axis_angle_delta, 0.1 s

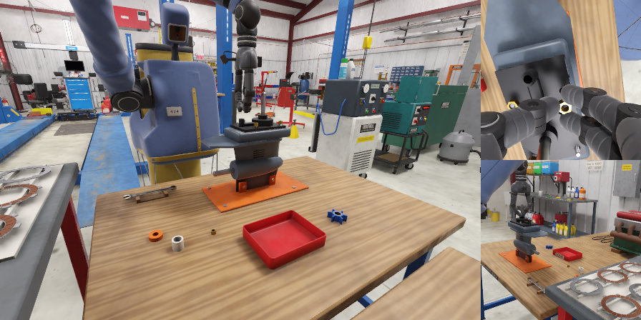R 558 87 307, -1 0 -100, -95 30 1, 0, tips 0 -12 176, 15 9 177, -15 10 178. Camera 1212 -310 384, -81 48 -33, 50 87 2

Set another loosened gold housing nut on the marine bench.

position: 0.3 -0.8 2.3; gripper: 0.0; thumb: 0.0 0.3 -0.1; index: 0.0 -0.1 0.0; middle: 0.0 -0.2 -0.1
